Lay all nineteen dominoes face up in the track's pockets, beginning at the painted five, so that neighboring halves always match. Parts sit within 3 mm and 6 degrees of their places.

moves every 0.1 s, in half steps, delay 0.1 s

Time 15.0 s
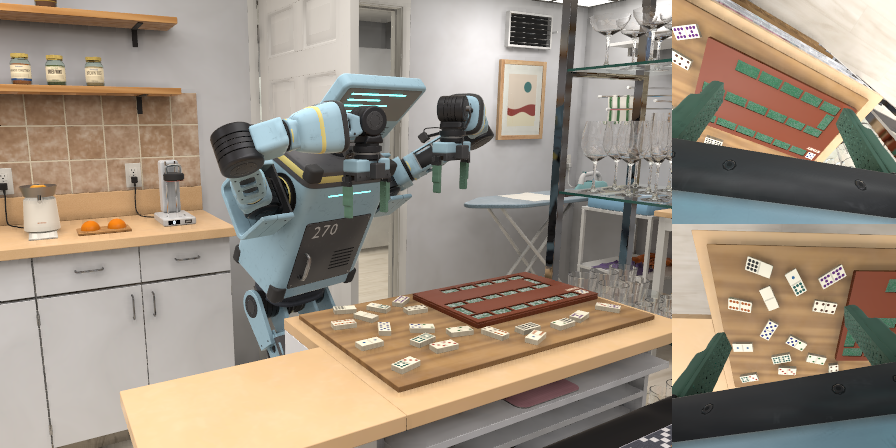C511 R515555574501600500573500568110e445516546 L575548625499600500573501568110e607510694

hold
B500499496
B500498487
B500496474
B500494461
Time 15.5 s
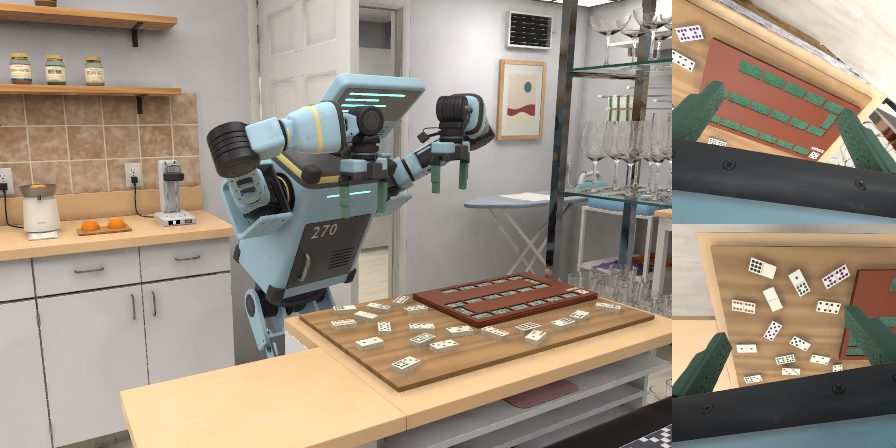C511 R511555573500600500576500565110e439516547 L573549621499600499576501565110e607510689

B501492450
B501491440
B500490433
B500489428
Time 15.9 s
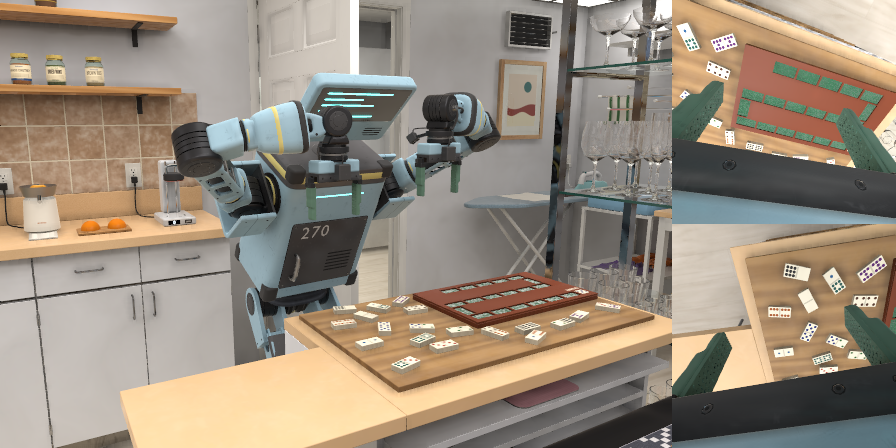C511 R489555566500600500586500551110e414516554 L559549602499600500586501551110e604510664

B500488426
B500488425
B500489427
B501490431
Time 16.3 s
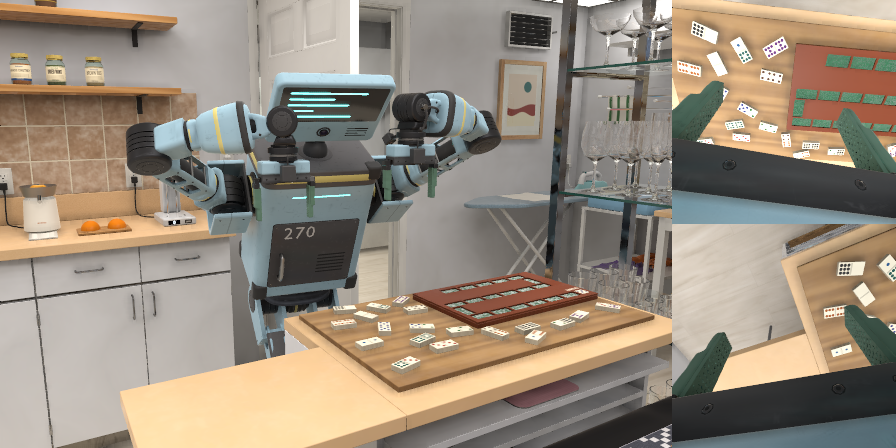C511 R460555563501600500595500531110e385516568 L536548583499600500595501531110e595510633

B501491437
B500492446
B500493457
B500495468
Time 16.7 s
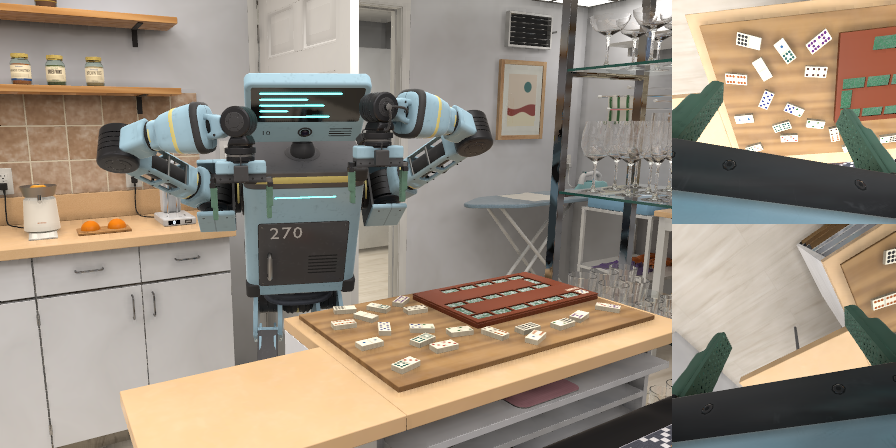C511 R439555565501600499599500515110e366516583 L517548573499600500599501514110e583509612

B500497481
hold
hold
L503516494500500500460 B500500500
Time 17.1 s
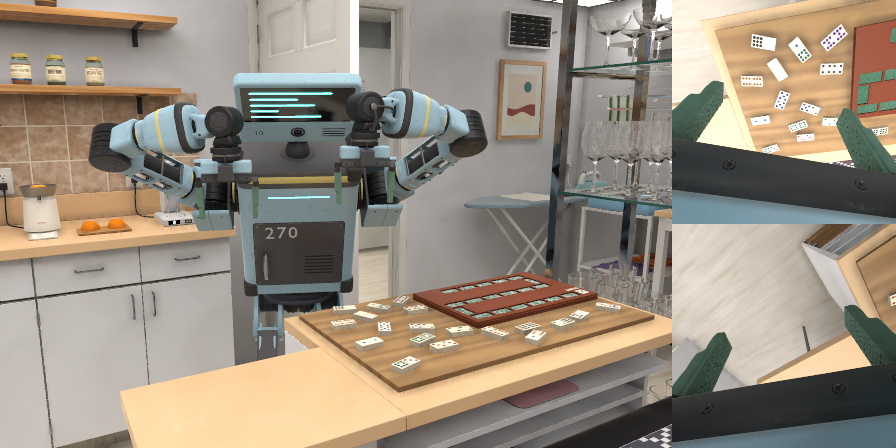C511 R435555566500600499599500511110e362516586 L514548571499600500599501511110e580509608

L505538481500502500460
L509570463500504500460
L512598449500506500460
L516614443500508500464e505554472
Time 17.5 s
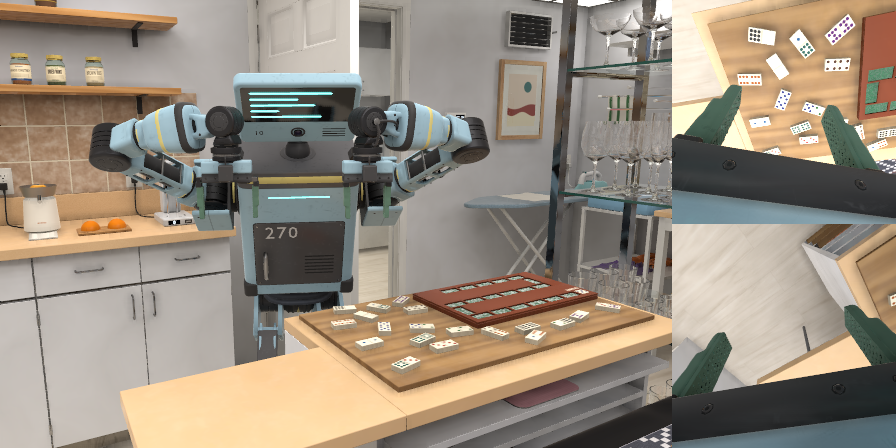C511 R435555566500600499599500511110e362516586 L515563564499600500600501508064e582517603

L516616440500508500500e501550474
L516612440500506500500
L516610440499506498500
L516612440497508499500
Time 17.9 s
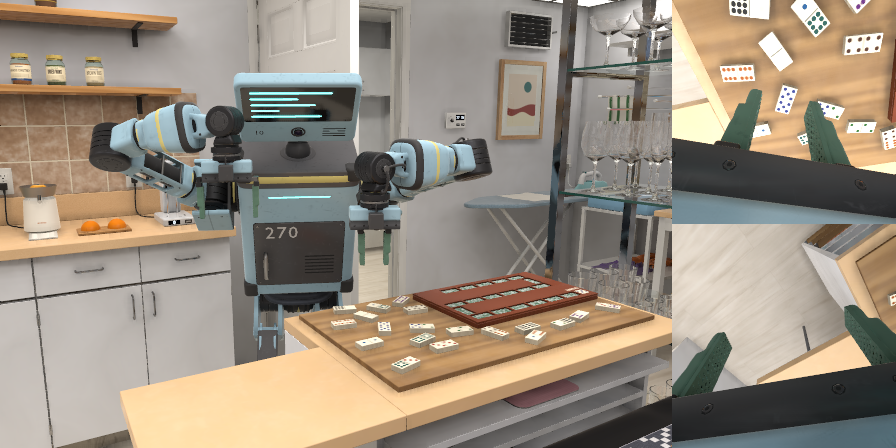C511 R435555566500600499599500511110e362516586 L519588551500600501600500503043e581529597

L516608440498508501500e489554476
L516594447e485546478
L511570459497504499500e486534483
L506544474
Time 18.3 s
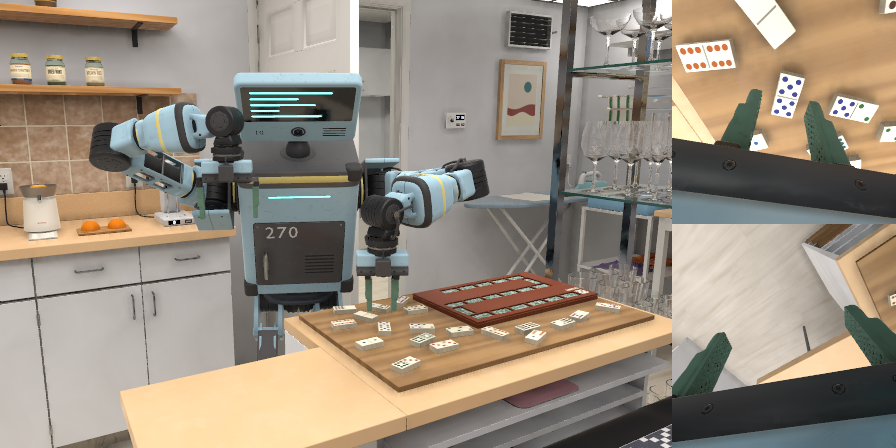C511 R435555566500600499599500511110e362516586 L522608540500600500600500498043e578539592

L503522485
L502510492500500500500
hold
L500502500
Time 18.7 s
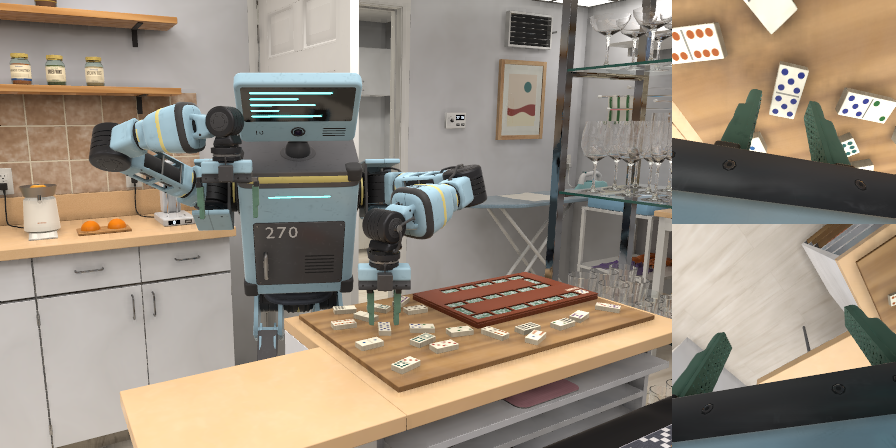C511 R435555566500600499599500511110e362516586 L523611538500600500600500498043e577541591

hold
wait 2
L503508501
L505516504
L503518505500502500500
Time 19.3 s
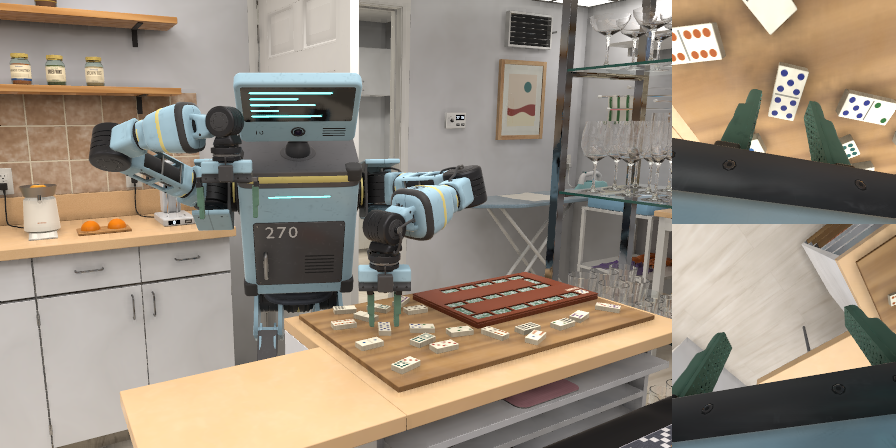C511 R435555566500600499599500511110e362516586 L523613538500600500600500498043e577542591

L501512502
L500506500
L499502498
L499500498500500500472
